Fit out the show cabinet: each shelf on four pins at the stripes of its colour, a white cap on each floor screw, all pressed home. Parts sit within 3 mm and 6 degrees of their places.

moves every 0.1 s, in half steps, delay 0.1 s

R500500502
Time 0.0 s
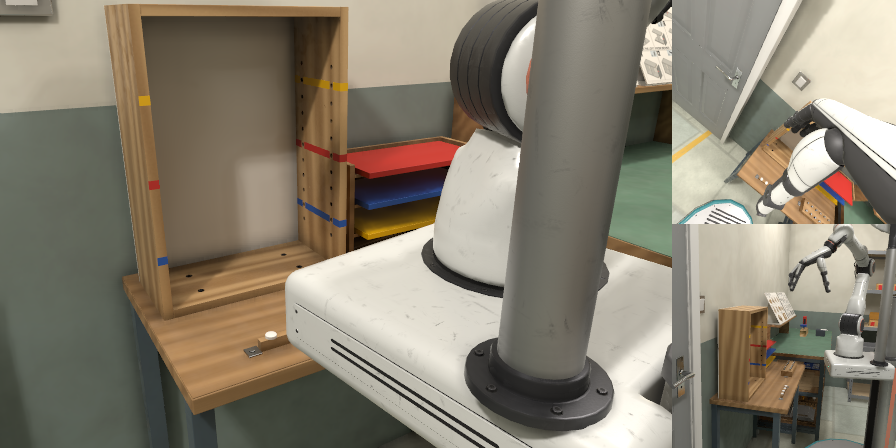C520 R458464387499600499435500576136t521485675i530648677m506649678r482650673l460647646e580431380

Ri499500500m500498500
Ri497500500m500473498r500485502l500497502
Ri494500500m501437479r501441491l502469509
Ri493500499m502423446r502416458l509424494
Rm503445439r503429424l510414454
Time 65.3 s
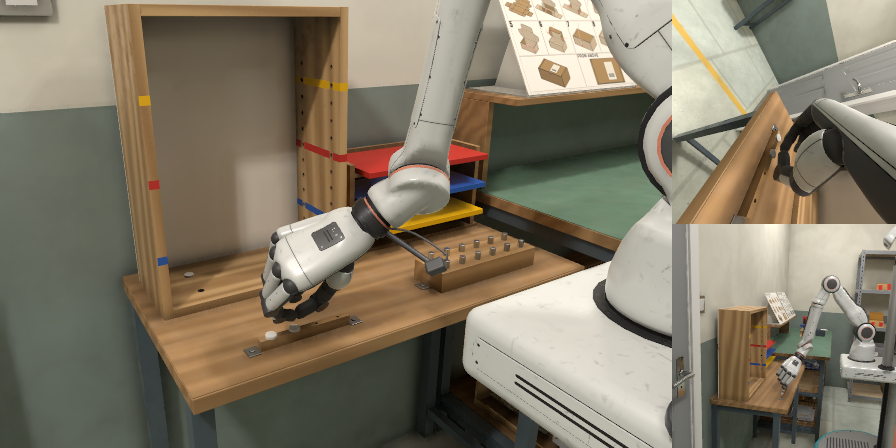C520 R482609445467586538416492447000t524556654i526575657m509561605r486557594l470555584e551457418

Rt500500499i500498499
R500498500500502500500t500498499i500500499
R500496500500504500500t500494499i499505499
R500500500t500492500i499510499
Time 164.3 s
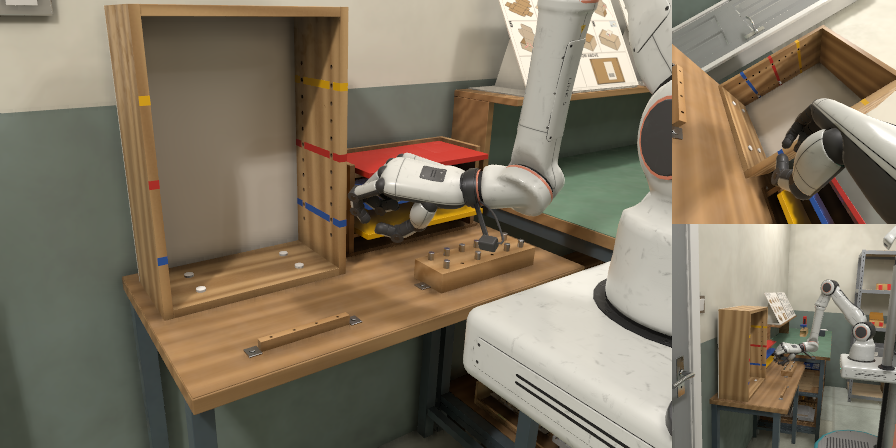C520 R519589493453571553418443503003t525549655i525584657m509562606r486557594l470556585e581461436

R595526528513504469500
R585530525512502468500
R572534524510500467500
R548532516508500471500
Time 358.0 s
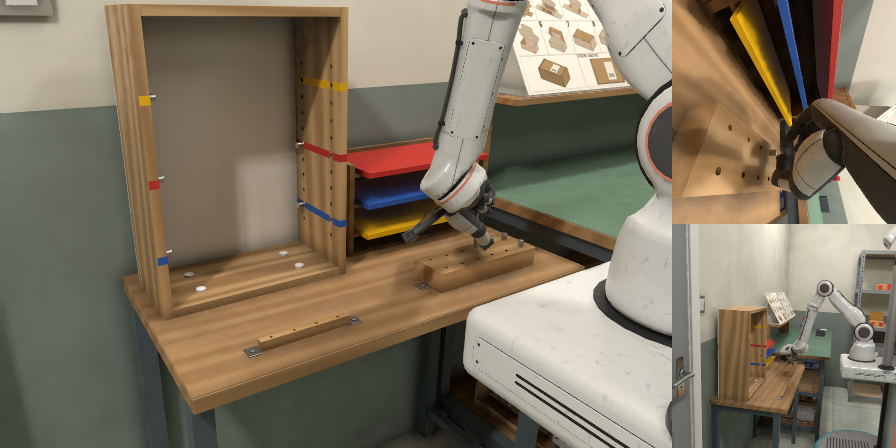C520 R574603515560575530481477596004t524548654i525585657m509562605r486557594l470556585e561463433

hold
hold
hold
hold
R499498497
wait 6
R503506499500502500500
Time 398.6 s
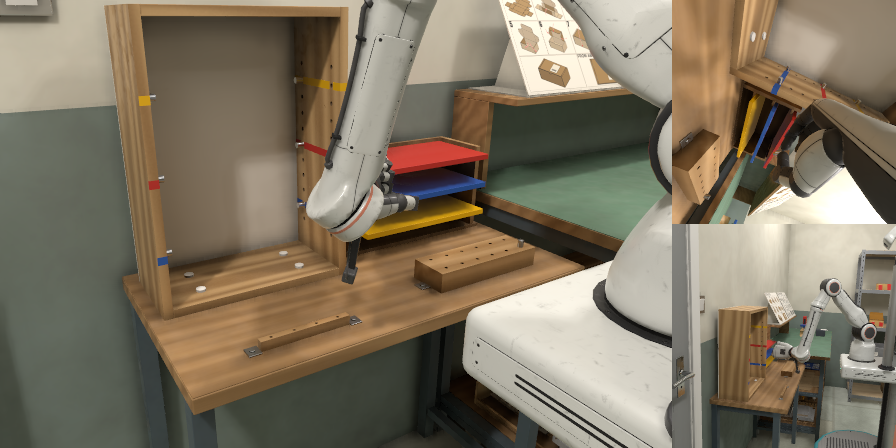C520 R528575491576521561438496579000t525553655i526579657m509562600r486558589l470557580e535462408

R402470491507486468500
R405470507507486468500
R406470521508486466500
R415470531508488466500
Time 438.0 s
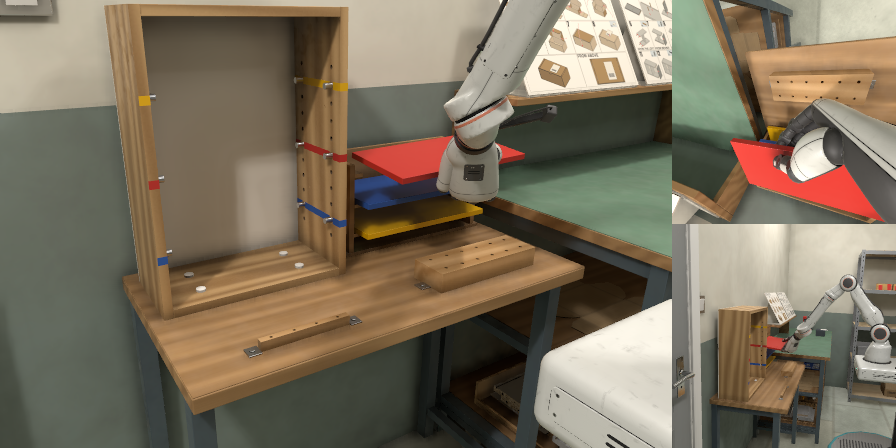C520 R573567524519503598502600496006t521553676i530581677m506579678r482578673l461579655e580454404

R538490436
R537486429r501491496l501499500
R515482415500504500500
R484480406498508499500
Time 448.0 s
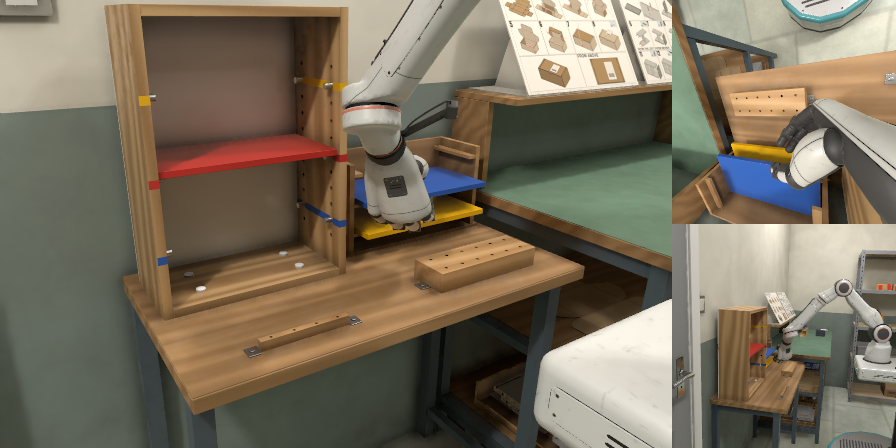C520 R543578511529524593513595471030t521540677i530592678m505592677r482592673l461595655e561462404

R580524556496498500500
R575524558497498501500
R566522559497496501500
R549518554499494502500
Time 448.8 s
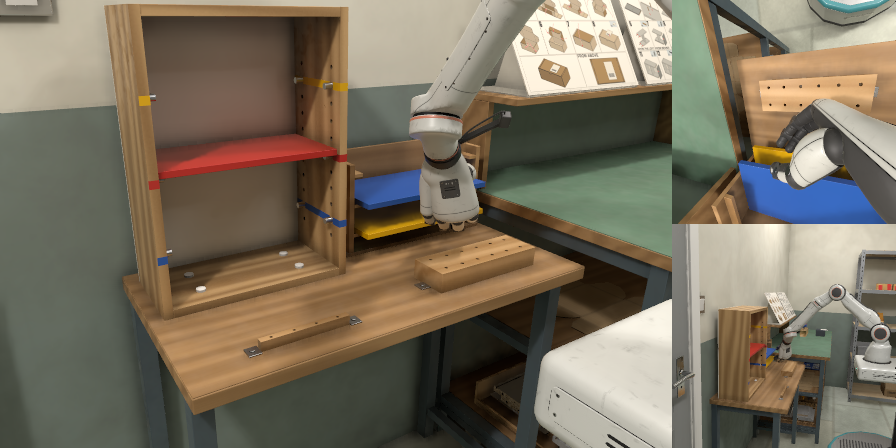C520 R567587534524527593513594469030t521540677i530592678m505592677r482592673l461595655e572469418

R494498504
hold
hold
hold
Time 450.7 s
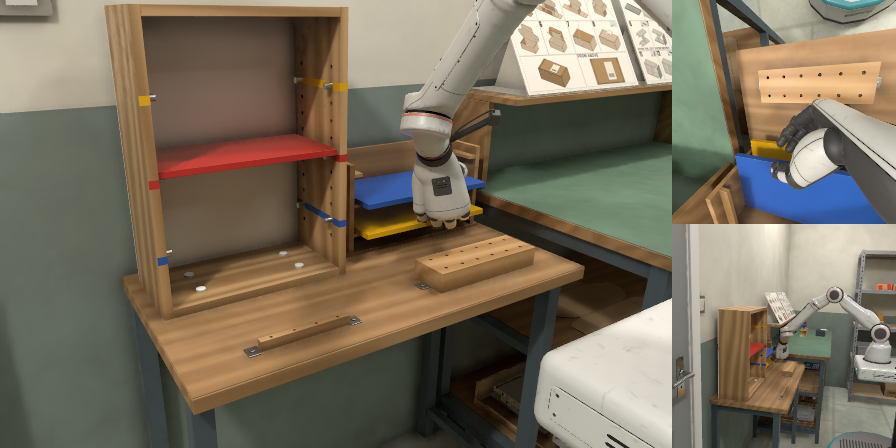C520 R564588540523529593514594468030t521540677i530592678m505592677r482592673l461595655e571473420

R487500520
R486498522
R485500524502500501500
R485498526
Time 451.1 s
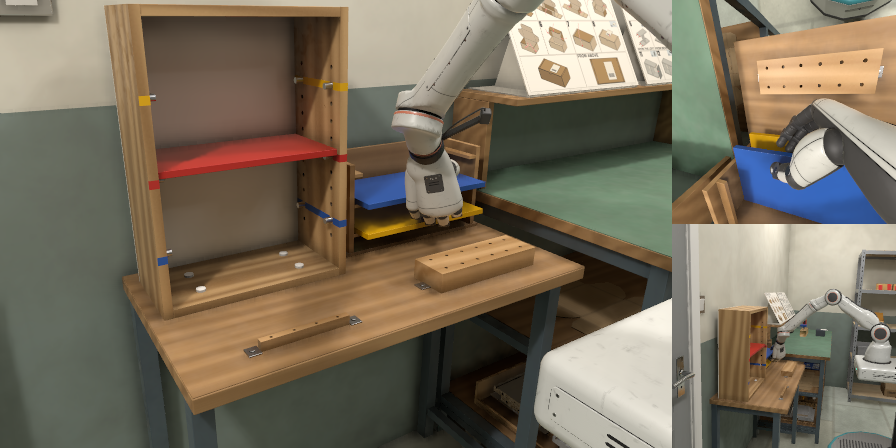C520 R561588545523529593514594468030t521540677i530592678m505592677r482592673l461595655e569476423

R491498516
R498498506
hold
Rt500504500i500499501m500498501r500497500l500498500
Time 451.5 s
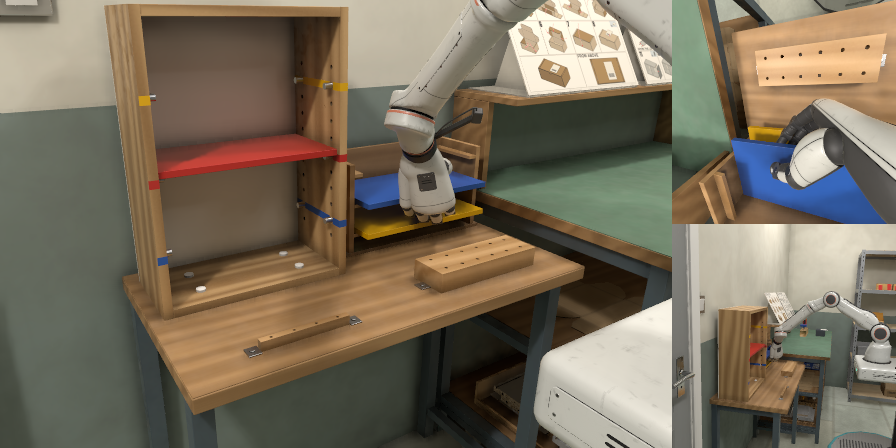C520 R559588549523528593514594468030t521540677i530592678m505592677r482592673l461595655e568480424

Rt500506500i500497501m500496501r500495500l500495500
Rt500506500i500496500m500495500r500495500
Rt500505500i500493500m500494500r500495500l500495500
Rt500505500i500493500m500494500r500495500l500495500
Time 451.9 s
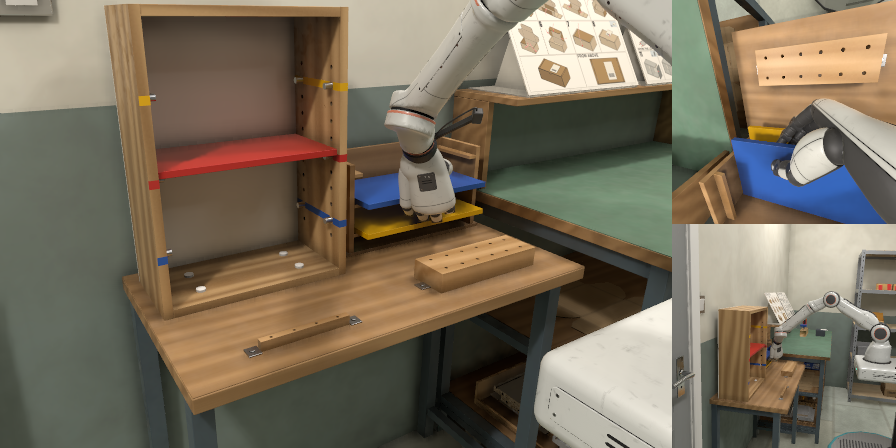C520 R559588549523528593514594468021t521546677i530589678m505588678r482587673l461591655e568480424

Rt500505500i500494500m500495500r500495500
Rt500505500i500498500m500494500r500495500l500495500
Rt500505500i500499499m500494500r500495500l500495500
Rt500500499m500494500r500495500
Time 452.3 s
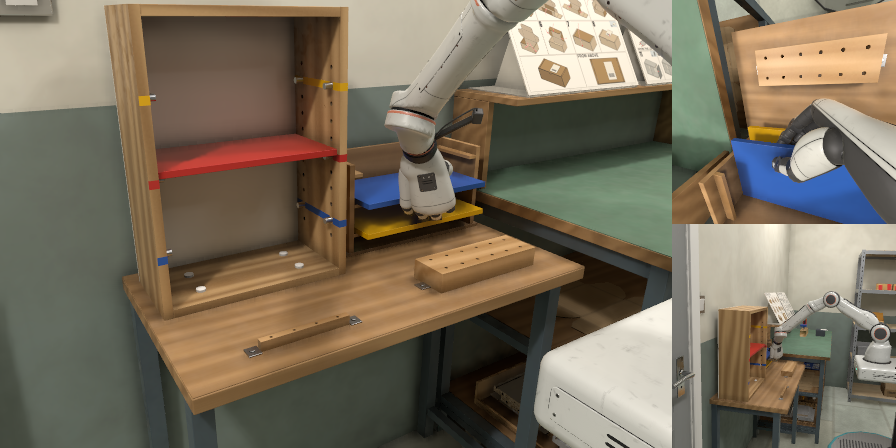C520 R559588549523528593514594468011t522551677i530585679m505581678r482581673l461585655e568480424

Rt500509497i500492498m500498498r500495500l500494500
Rt502525491i499483495m501494496l500496500
Rt504540483i499476491m501490494
R502496496502500501500t505543480i498474490m501488494r501494497
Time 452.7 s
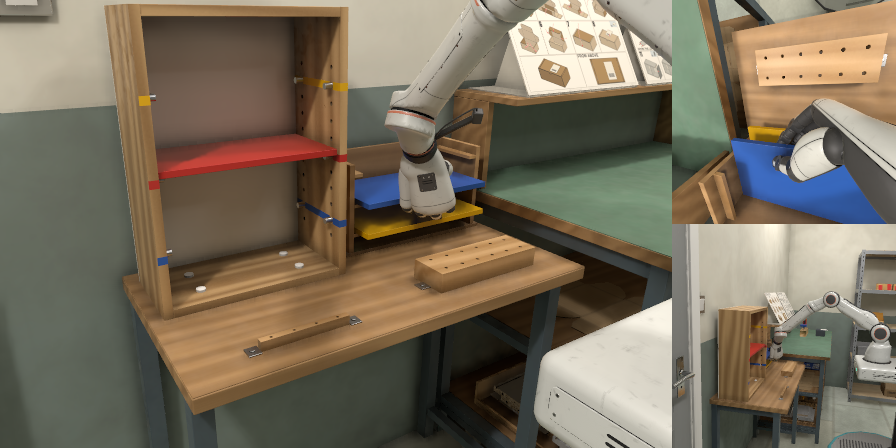C520 R559588549523528593514594468007t522553676i530584679m506580678r482576673l461579655e568480424

R504496495511500505500i498474489m501487494r501493497l501498500
R504494495520500509500i498473489
R506490492524500510500
R506490485523498512500i499475490l500498499
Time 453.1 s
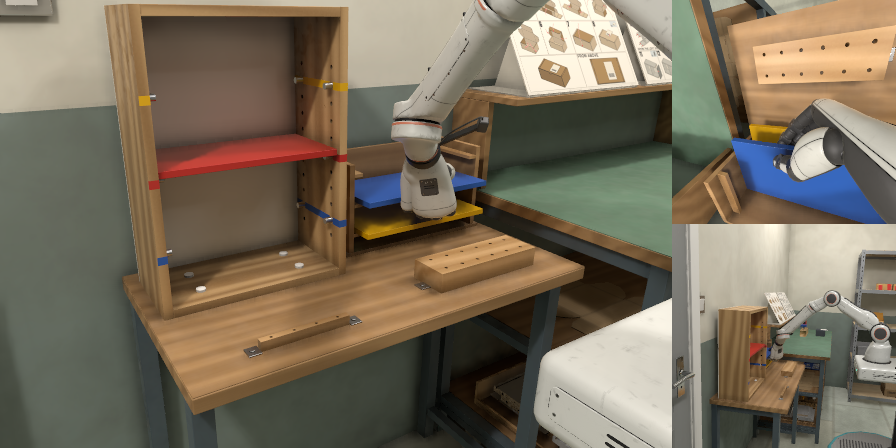C520 R559587548523519596511597478005t521554676i529582678m506579678r482577673l461577655e569478423

R509492480521498511500i499478491m500488494
R512488477519498511500
R514490471516498509500
R519490467510498507500
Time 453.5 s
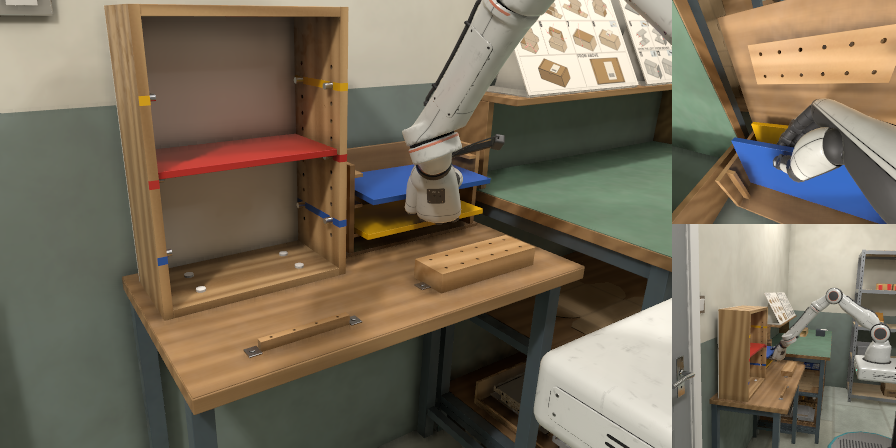C520 R561585544521506598504600493005t521553677i529581678m505579678r482577673l461576654e570474421

R523490462
R527490457
R529492454
R529494454
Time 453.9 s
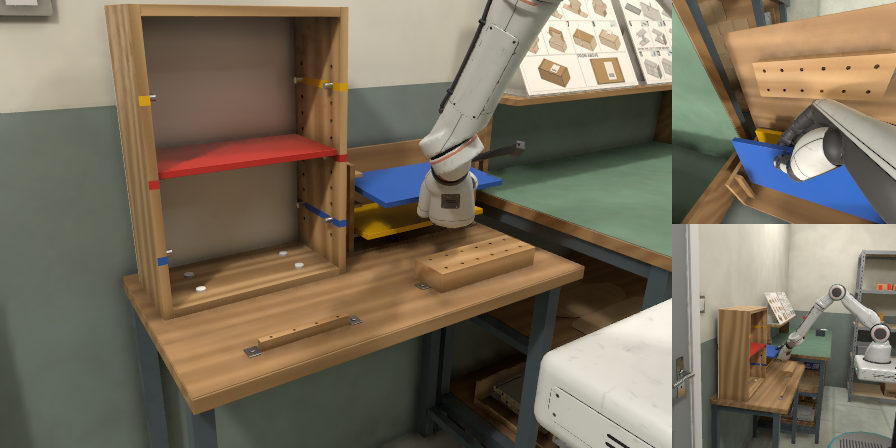C520 R567584536519504598503600496005t521553677i529581678m505579678r482577673l461576654e573468417

R530494450
R532494446
R535494443t507543479
R536494441501500503500
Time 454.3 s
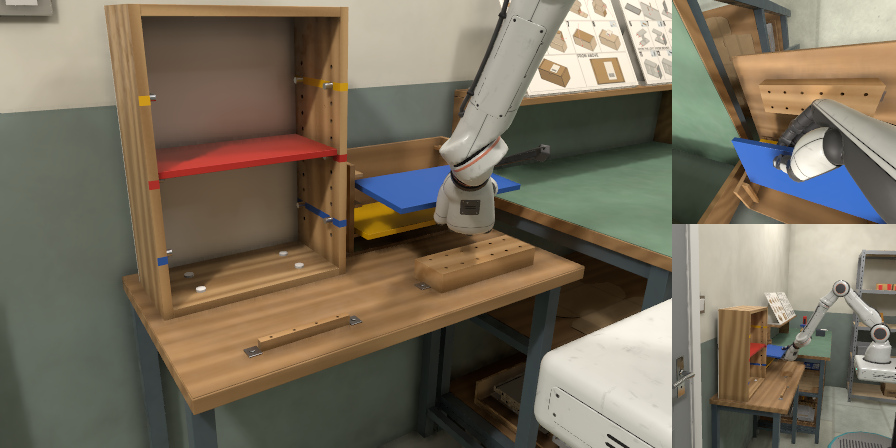C520 R573583524519504598503600496005t521553677i529581678m505579678r482577673l461576654e575462413

R538490438
R537486429
R514488417499504502500
R486490407497506501500
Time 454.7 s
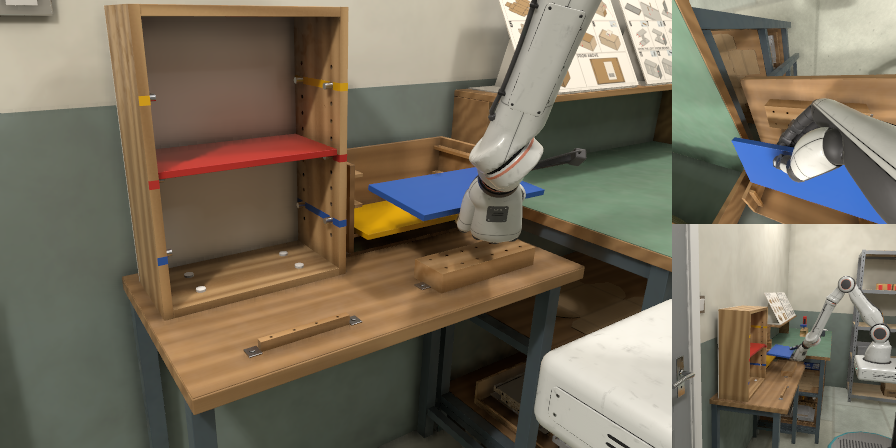C520 R581582510519504598503600495005t521553677i529581678m505579678r482577673l461576654e580456406

R454494410497506501500
R435498418497504503500
R423498426
R419498430499500506500
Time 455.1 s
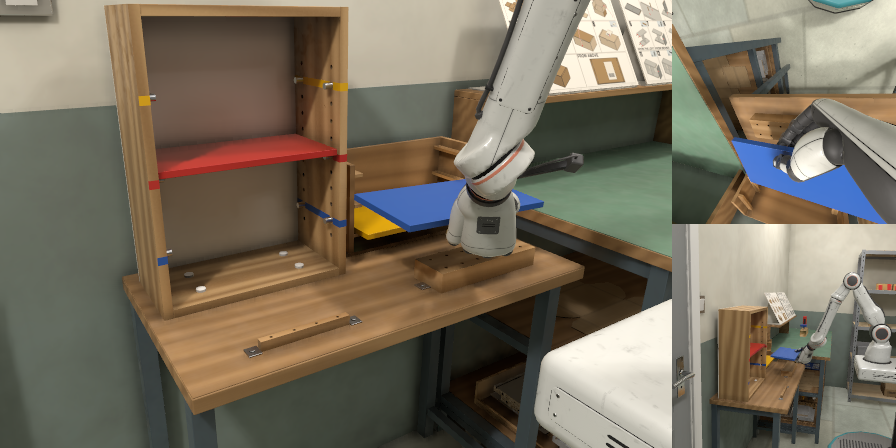C520 R570581491522508597502600491005t521553677i529581678m505579678r482577673l461576654e575451397

R415498435i500479492m501489495r501492496
R414498437499500506500
R413498439499498508500
R411498438501498509500l499500500
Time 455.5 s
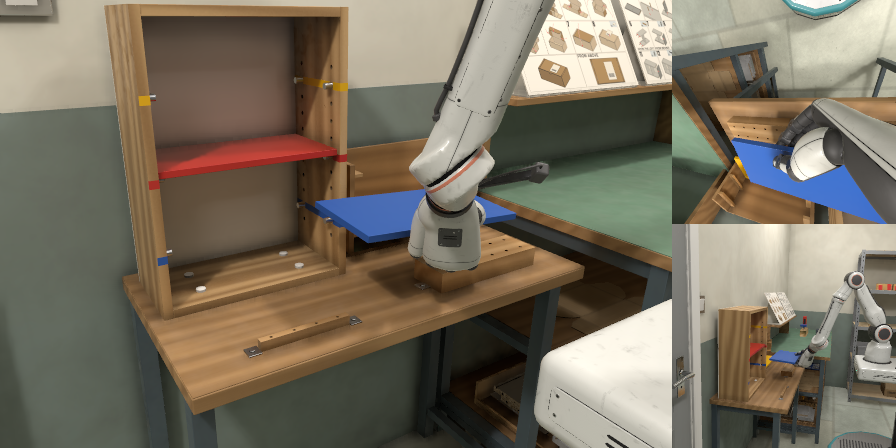C520 R552582476522510597499600490005t521553677i530581678m506579678r482577673l461576654e566450388

R413496439501498509500
R411496438499498508500
R413494439499498508500
R411496438499498508500
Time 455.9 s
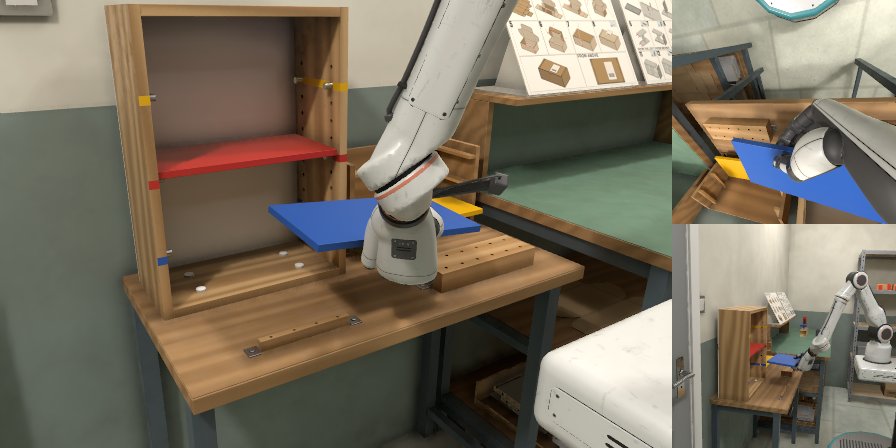C520 R533581463520512597494599489005t521553677i530581678m506579678r482577673l460577654e559450381

R410494440499498508500
R409494444499498508500
R412494451499498508500
R417494460498498510500
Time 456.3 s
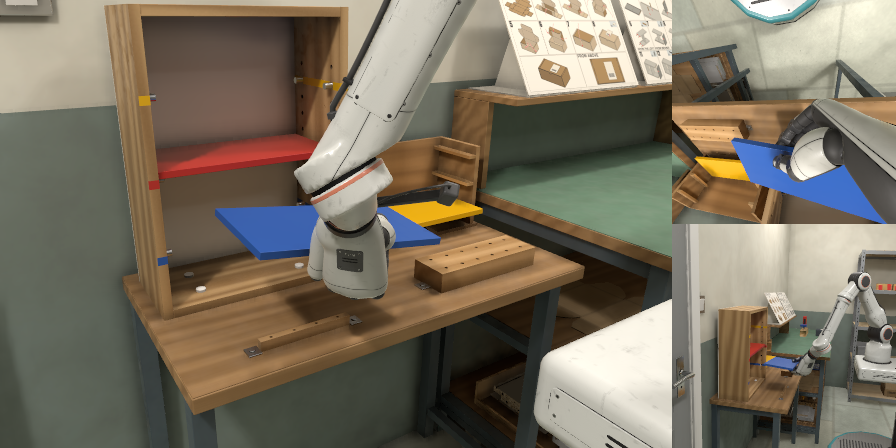C520 R514581450519514597491599488005t521553677i530581678m506579678r482577673l460577655e553452373

R430492481499500508500t507543479l501499500
R447494501499500506500
R467496510
R485498511498500504500
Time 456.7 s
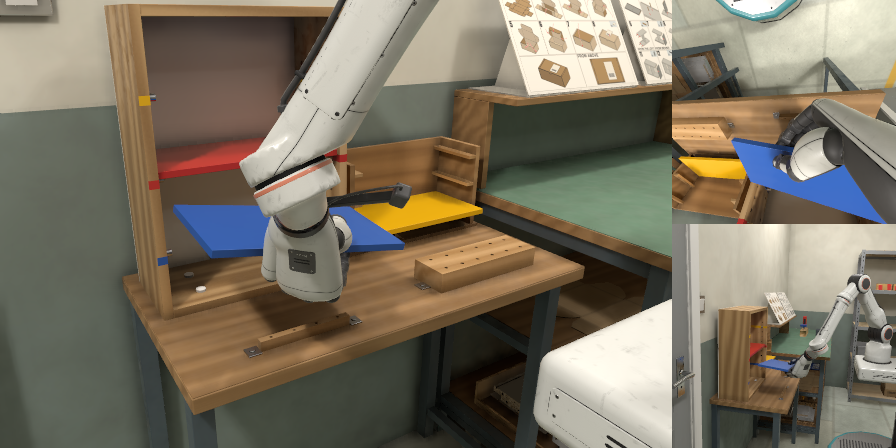C520 R500580447519516597487598487005t521553677i530581678m506579678r482577673l461577655e547455371

R495496507
R498496504
R500496500502498505500
hold
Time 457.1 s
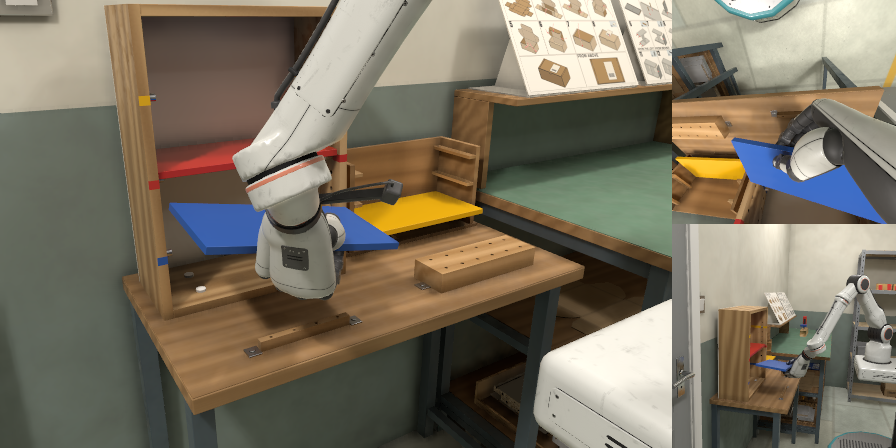C520 R498580448519517597487598486005t521553677i530581678m506579678r482577673l461577655e547456372

hold
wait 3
R504496500
hold
hold
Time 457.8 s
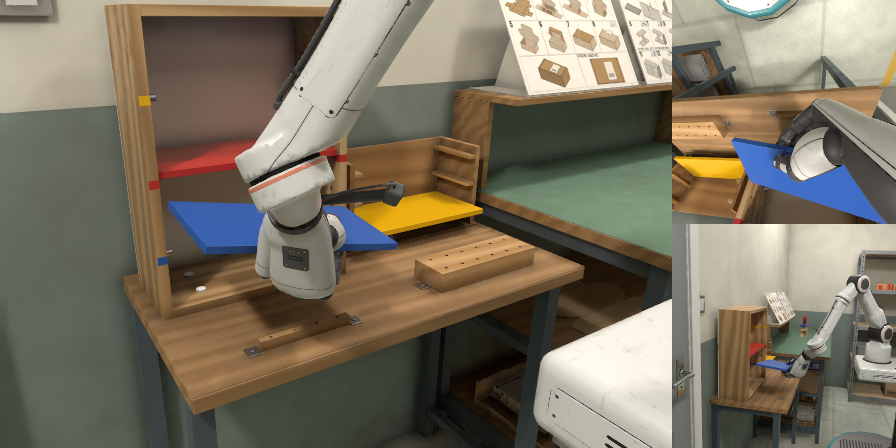C520 R498580448518516597486598486005t521553677i530581678m506579678r482577673l461577655e547456372

hold
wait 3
R497498512493500497500
R495500522484502491500
R491500527488502493500
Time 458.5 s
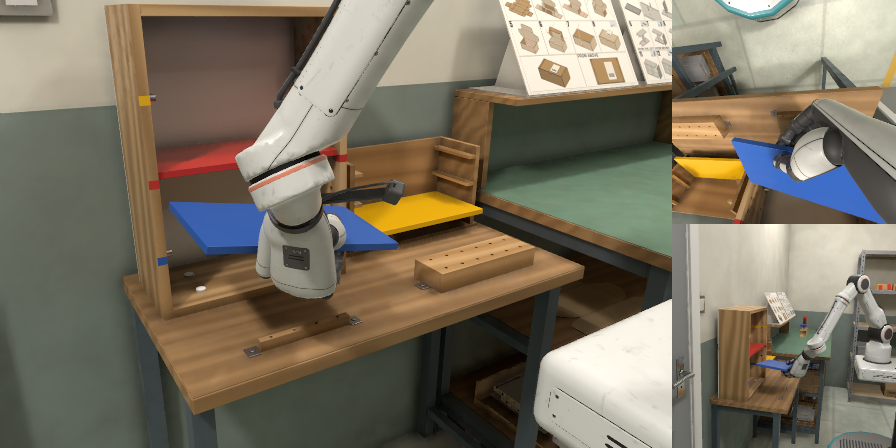C520 R498581449518518597487598484005t521553677i530581678m506579678r482577673l461577655e547456373

R490498524
R486496527
R482496532
R476500540504500500500
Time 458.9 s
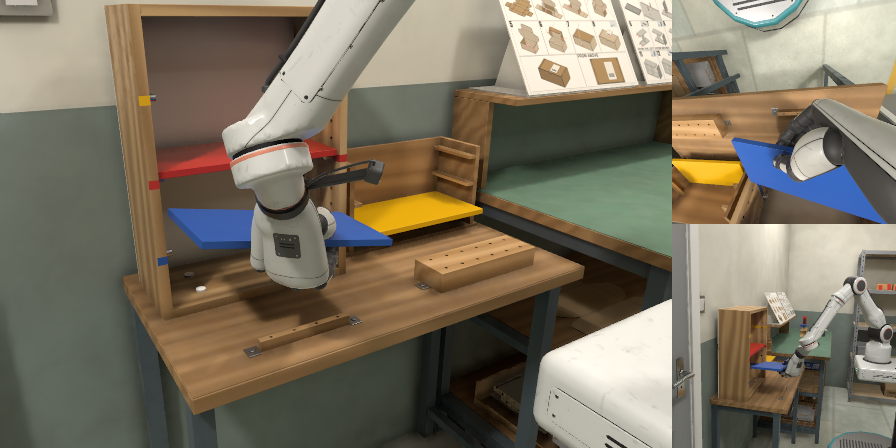C520 R496581455520523595492597478005t521553677i530581678m506579678r482577673l461577655e545458376

R472504551506500496500
R463510560508498492500
R461514566508498491500
R459516570509500489500t508543479i498480492l501499500
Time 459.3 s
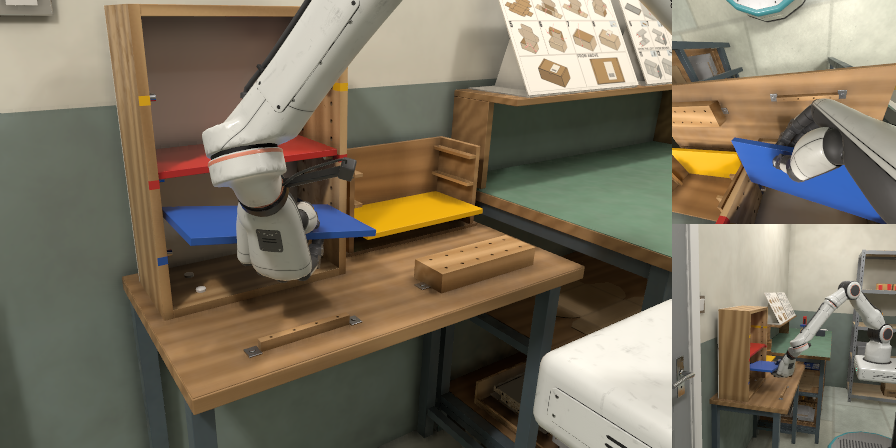C520 R489583466521519596496598481005t521553677i530581678m506579678r482577672l461577655e539466382

R458516571512500488500
R462514569510498491500
R464510563506498496500
R469504552
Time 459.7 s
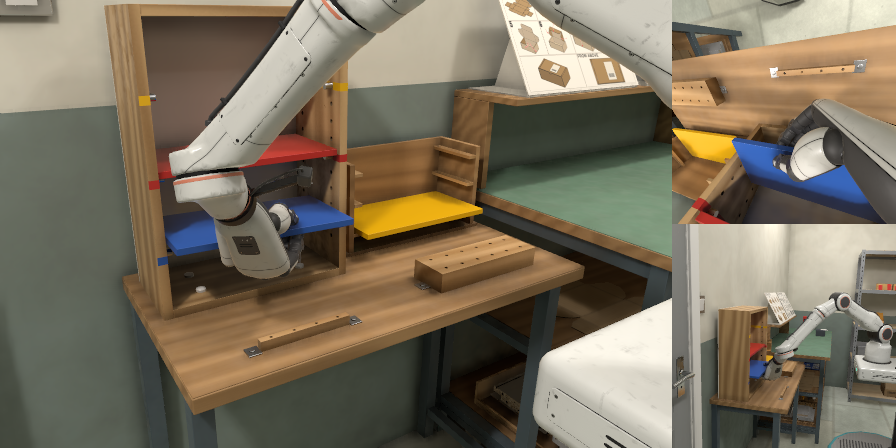C520 R480587481523511597506599487005t521553677i530581678m506579678r482577672l462577655e530482389

R476502540
R486500529
R490500518
R496504509
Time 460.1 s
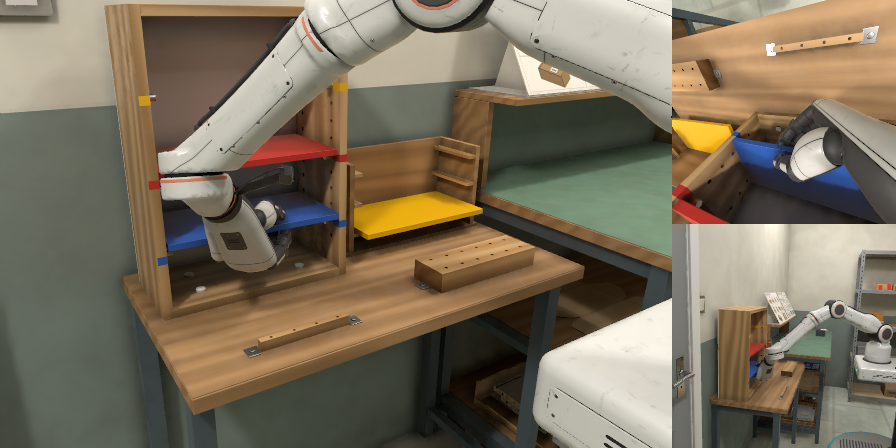C520 R474588491523510597507599488005t521553677i530581678m506579678r482577672l462576655e527491393

R498504504
R501504503
R501502503
R502502501
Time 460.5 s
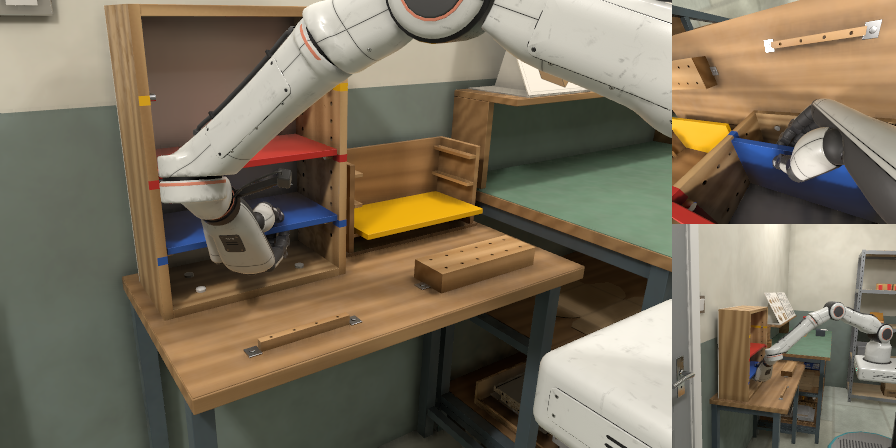C520 R473589492523510597507599488005t522553677i530581678m506579677r482576672l462576655e527493394

hold
hold
R503496499501500503500
hold
hold
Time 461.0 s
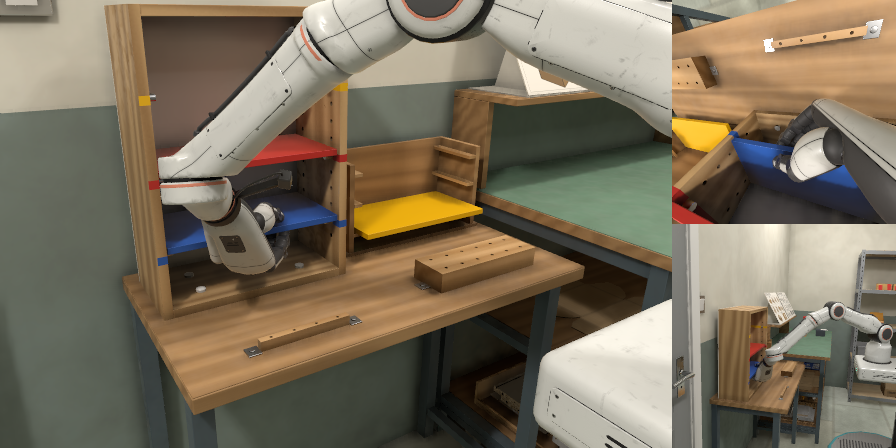C520 R473589492522509597507599489005t522553677i530581678m506579677r482576672l462576655e527493394

hold
R503496499
Rm501490496l499499499
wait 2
R503498499500500500500t506532487i499486495m500493497r501494497
Rt502509497i500496499m500498499r500498499l501500500
Rt500499500i500501500m500501500r500501500l500501500
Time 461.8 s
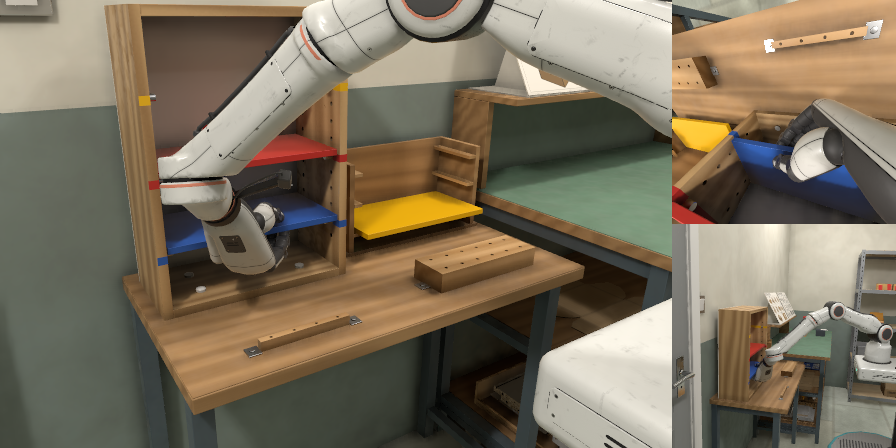C520 R473589492522510597508599488006t522553677i530581678m506579678r482577672l460576654e527493394

Rt500499500i500501500m500501500r500502500l500502500
Rt500499500i500502500m500502500r500502500l500503500
Rt500499500i500502500m500502500r500502500l500503500
Rt500494500i500506500m500506500r500508500l500508500
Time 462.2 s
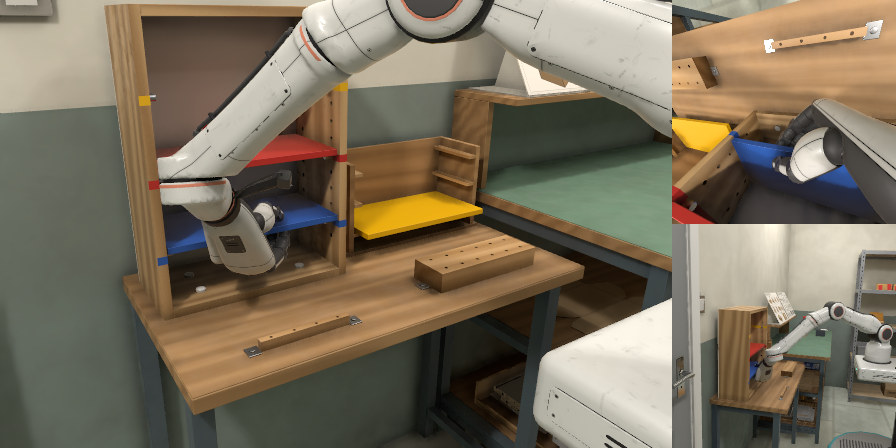C520 R473589492522509597507599489010t521550677i530583678m506581678r482579672l461578654e527493394

Rt500489500i500511500m500511500r500512500l499510501
Rt500491500i500508500m500509500r500512500l499511501
Rt500495500i500503500l500510500
hold
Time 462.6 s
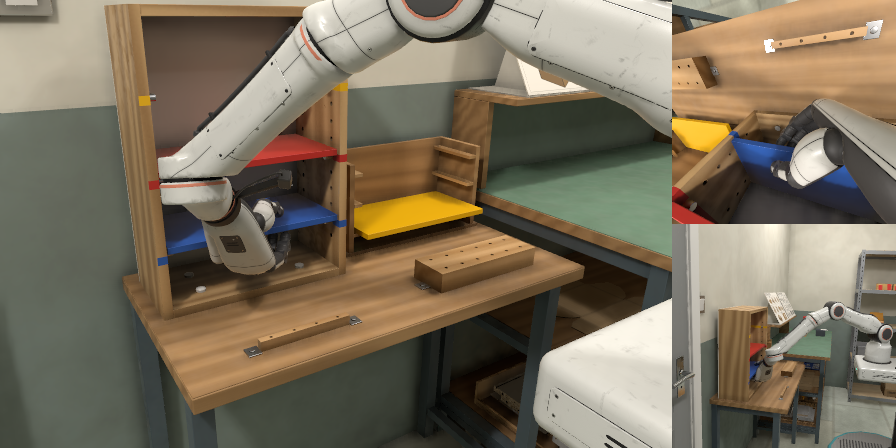C520 R473589492522509597507599489029t521541677i530593678m506591678r482590672l460589655e527493394

hold
Rt500501500l500501500
R503500499
R504502495
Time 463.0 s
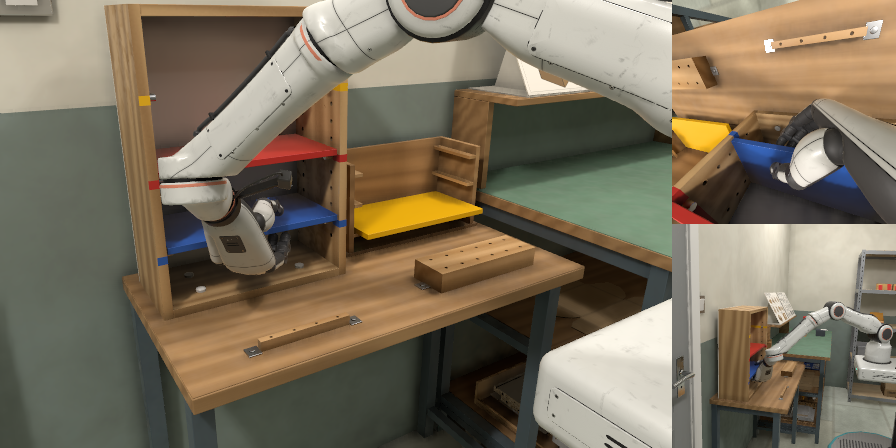C520 R473589492522509597507599489030t521540677i530592678m506592678r482593672l461595655e527493394

R512502483
R520498467
R529498454
R534498447
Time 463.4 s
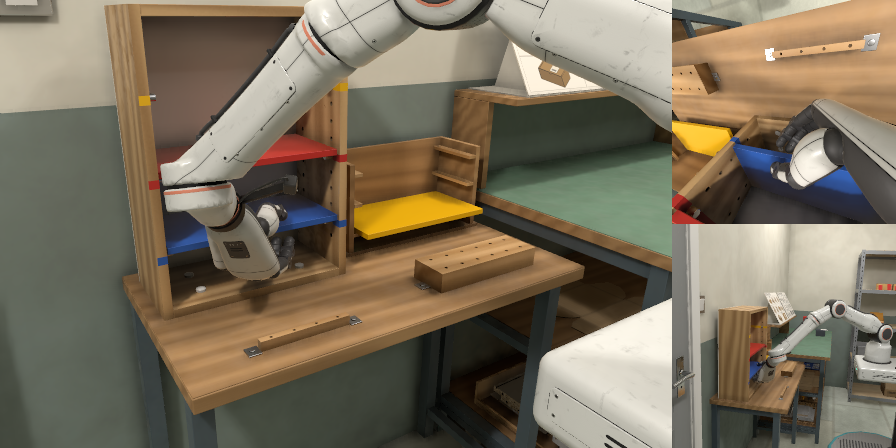C520 R476590487522509597507599489030t521541677i530592678m506592678r482593672l461595655e527490392

R535498448
R537496455496500498500
R552494470489502495500
R570492489482506492500
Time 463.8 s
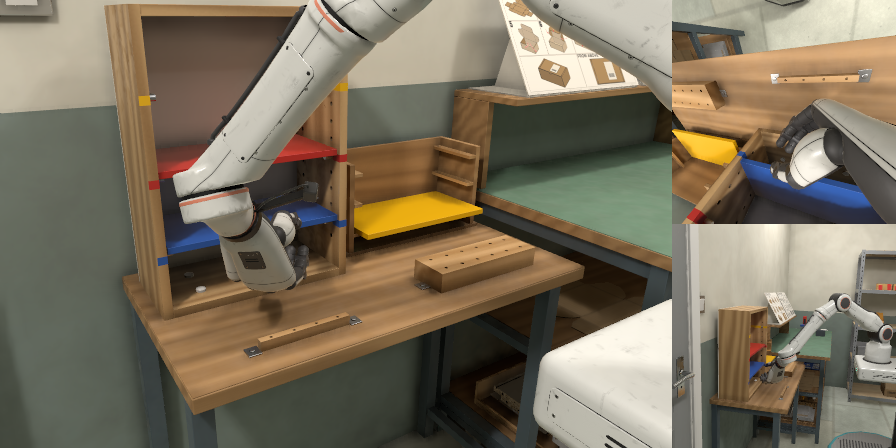C520 R484590476521511597508599487030t521541677i530592678m506592678r482593672l461595655e530481388

R584492523478506491500
R592492550480506491500
R592492565483506493500
R589490566485504494500
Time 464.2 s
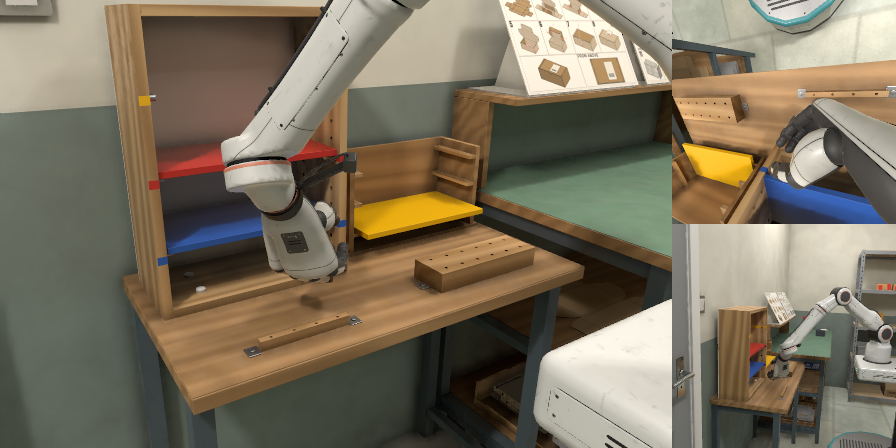C520 R502589482525524594514595472030t521541677i530592678m506592678r482593672l461595655e538473392

R587490566485502496500
R587490566486502496500
R589492566489502495500
R587492566489502495500
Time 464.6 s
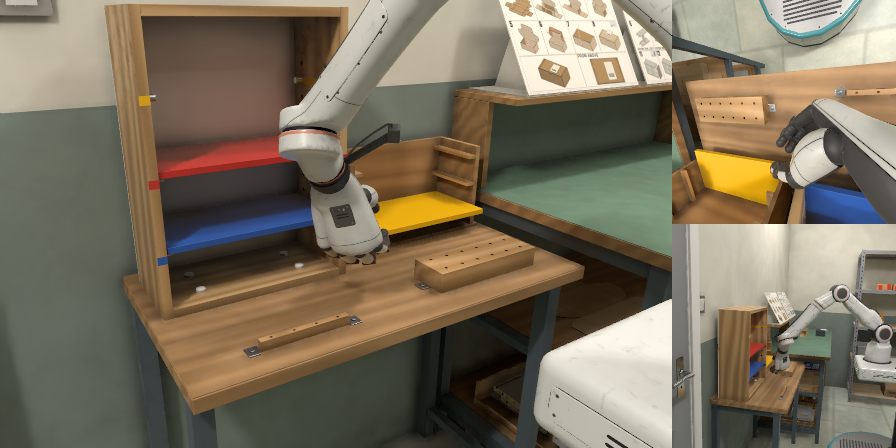C520 R521588497527533591517591462030t521541677i530592678m506592678r482593672l461595655e548469400

R586492563488500497500
R590492565490500498500
R590494565492500499500
R587494566492498499500
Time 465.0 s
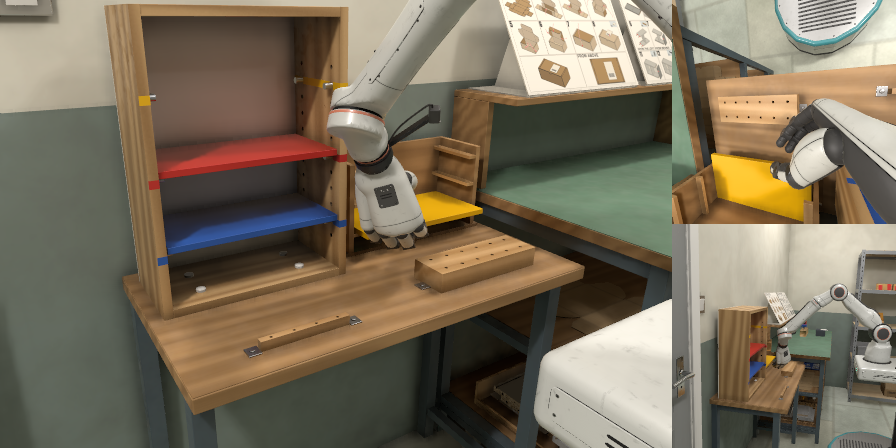C520 R540587511528539588519587455030t521541677i530592678m506592678r482593672l461595655e557468408

R588496564489498500500
R587500561489498500500
R582504561491496501500
R571510559491494501500
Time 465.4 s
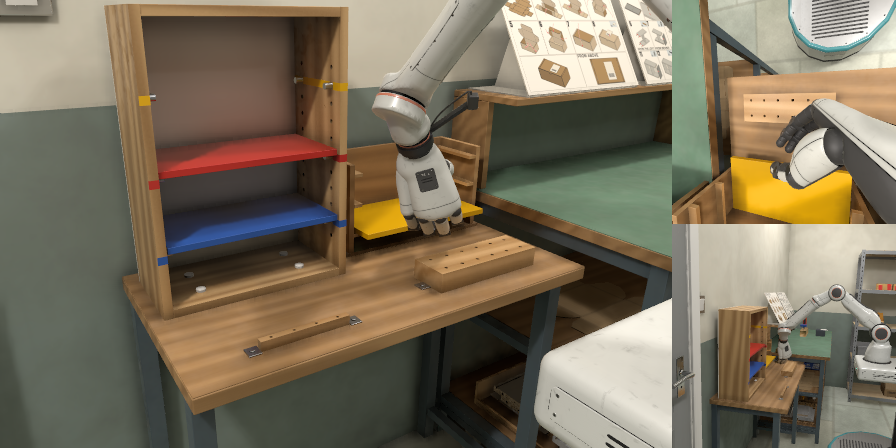C520 R558588525526546585520583448030t521541677i530592678m506592678r482593672l461595655e567469415

R549518547492494503500
R527524533494494504500
R509518519
R499510508500498500500
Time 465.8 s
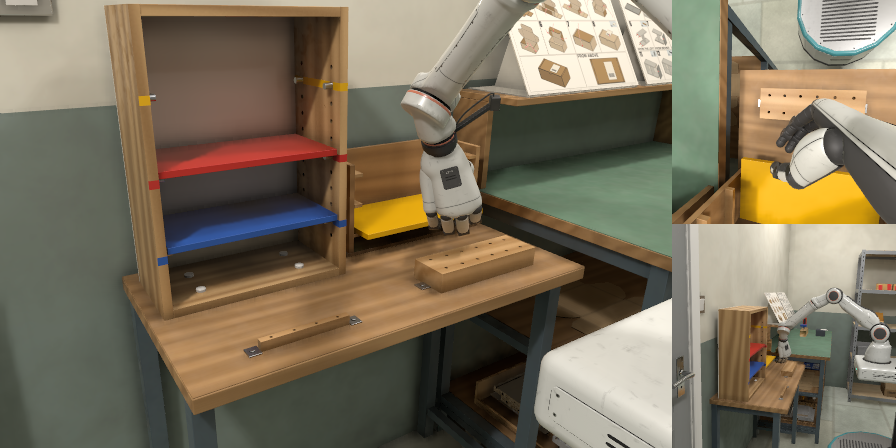C520 R568593535521552583521581445030t521541677i530592678m506592678r482593672l461595655e573474422

R497504503
R498500499500500500500
hold
hold
hold
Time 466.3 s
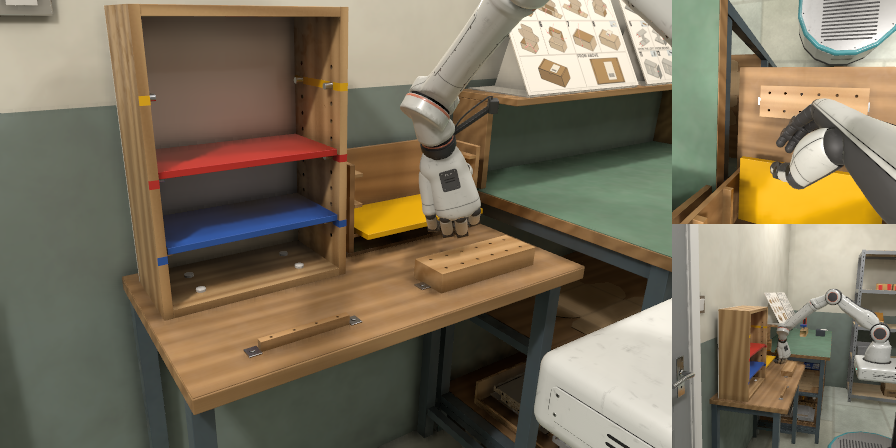C520 R567594536521552583521581445030t521541677i530592678m506592678r482593672l461595655e572476423

hold
hold
R501500498
R499500497
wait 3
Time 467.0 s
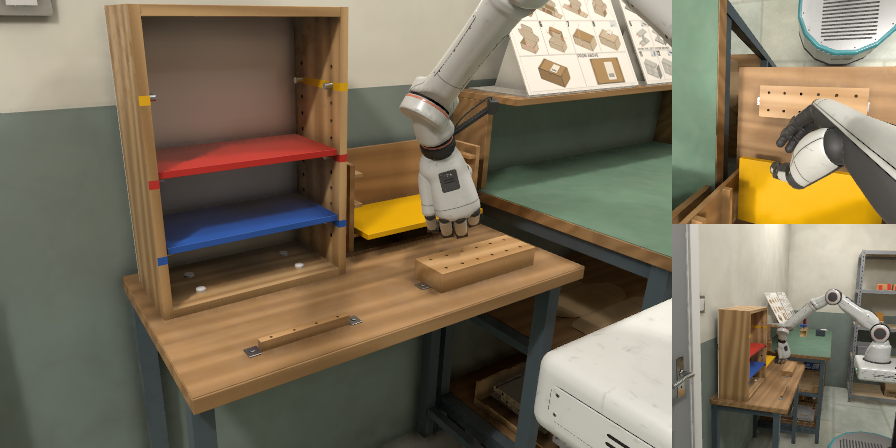C520 R567594536521552583521581445030t521541677i530592678m506592678r482593672l461595655e572476423

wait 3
R497508507498498499500
R491518516
R490524518
R489524515
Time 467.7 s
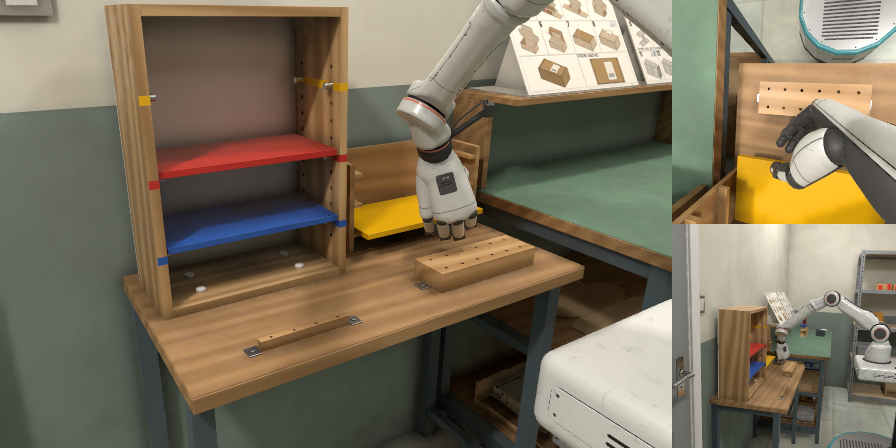C520 R565597538520552583522580444030t521541677i530592678m506592678r482593672l461595655e572478425

R490526513504500502500
R489526515509502504500
R485522520515504504500
R483514525517502505500
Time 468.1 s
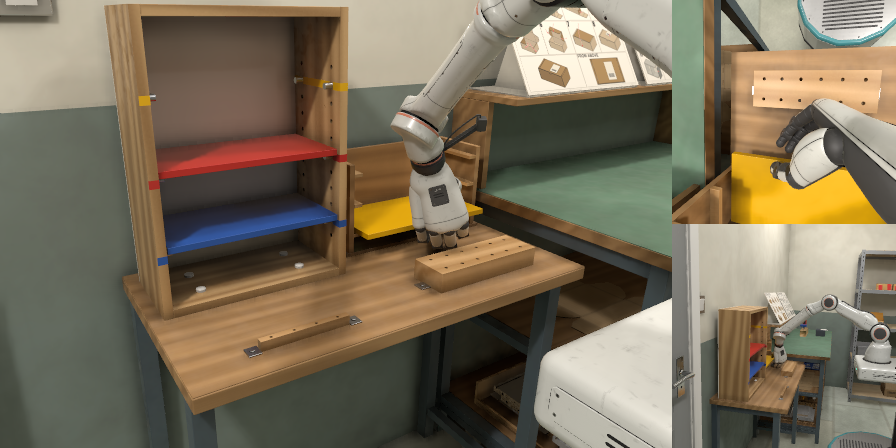C520 R563602542521549585520583447030t521541677i530592678m506592678r482593672l461595655e570485428

R481508529519502506500
R480500531519504506500
R486496518512502503500
hold
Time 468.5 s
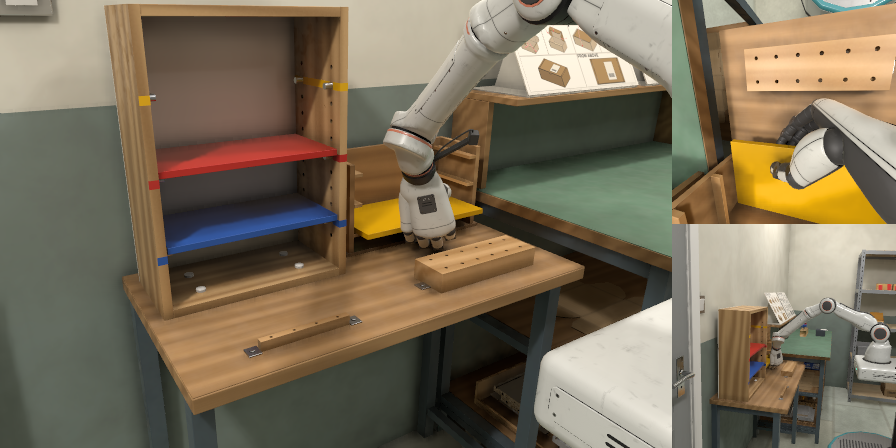C520 R559604549522538590515590458030t521541677i530592678m506592678r482593672l461595655e567489430

hold
Rt500504500i500497500m500497500r500498500l500498500
Rt500506500i500494500m500495500r500495500l500495500
R500498500t500506500m500495500
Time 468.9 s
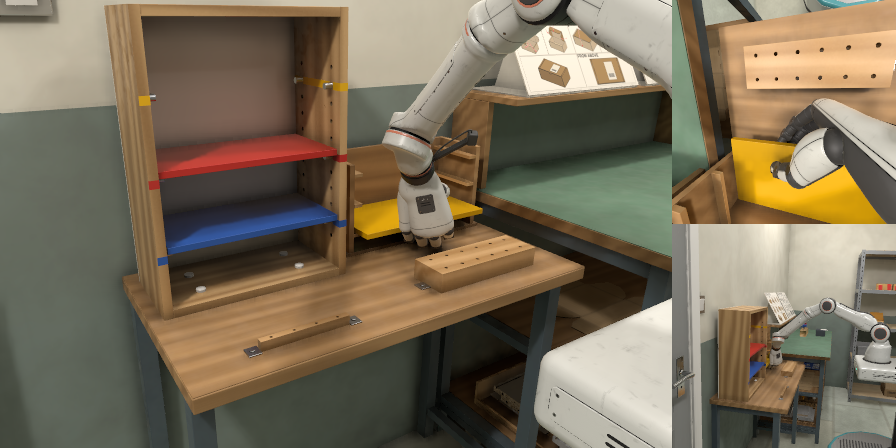C520 R558603549522537590515590459026t521543677i530591678m506590678r482592672l461594655e567490429

Rt500506500i500499500m500495500r500495500l500501500
Rt500505500m500495500r500495500
Rt500505500m500495500r500495500
Rt500505500m500495500r500495500
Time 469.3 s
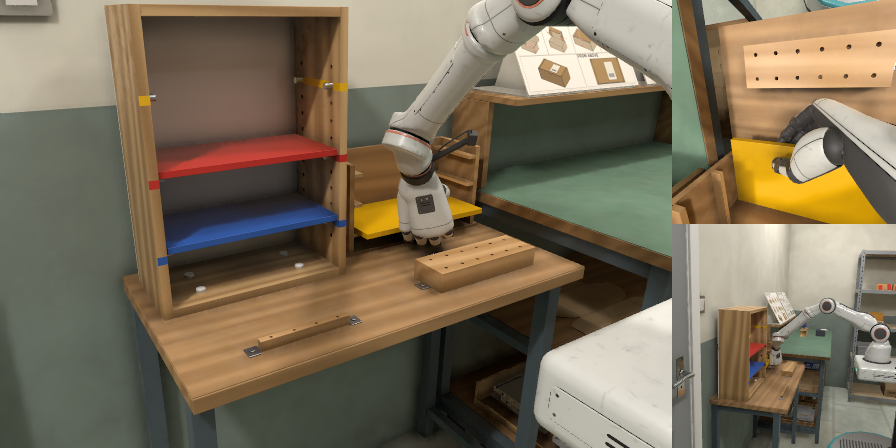C520 R558603549522537590515590459015t521550677i530590679m506584678r482585673l461594655e567490430

Rt500505500m500500499r500495500
Rt500505499m500501499r500495500
Rt501508497i499493498m500496498r500498500
Rt502523491i499484495m500490497l500499500
